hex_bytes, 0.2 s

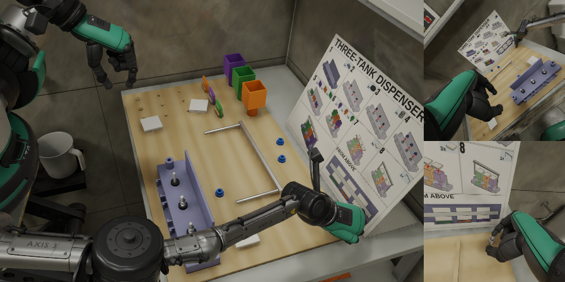R 291 703 490, 9 91 41, 98 0 -20, 13, tips 15 27 125, 15 66 125, 6 44 74, -10 40 66, -22 39 60. L -183 407 611, 1 100 1, -99 1 -13, 13, tips 15 -27 124, 15 -67 126, 6 -43 74, -10 -40 66, -21 -39 59. Base. Camera 729, 0 68 73, 100 0 0

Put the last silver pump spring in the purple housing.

800800800800800800F5B8018397F38027CB800800800800800800800800800800800800800800800800DE4800800800800800800800800800800800800800800800800800800
